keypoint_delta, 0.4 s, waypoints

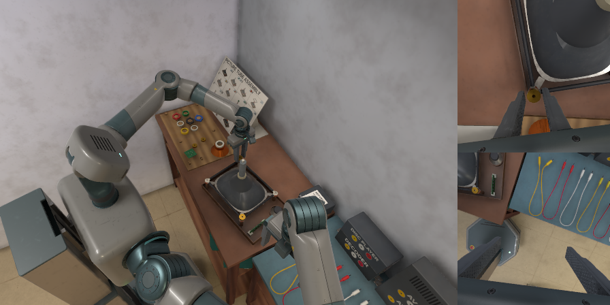R 161 765 268, 0 100 0, 63 0 -78, 128. L 73 1054 871, 0 100 0, -79 0 -62, 34. Base. Camera 1144, 1 76 65, 100 -2 0

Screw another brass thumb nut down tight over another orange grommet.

R500500500501501500501501500 L501500500548500479450500519 B500500499
